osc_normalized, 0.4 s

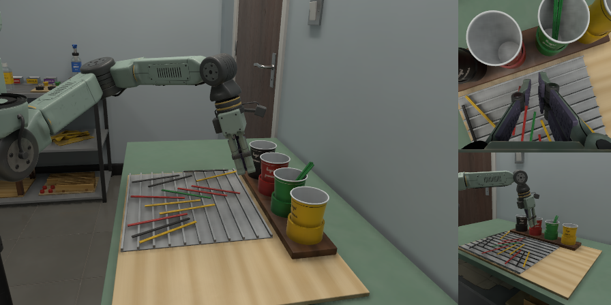R 757 56 120, 29 -14 -95, -31 -95 5, 13. Base. Camera 539 -736 455, 20 92 -35, 98 -20 4

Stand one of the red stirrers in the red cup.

[-0.106, 0.198, -0.221, 0.119, 0.382, -0.157, 0.79, 0.000, 0.000, 0.000]
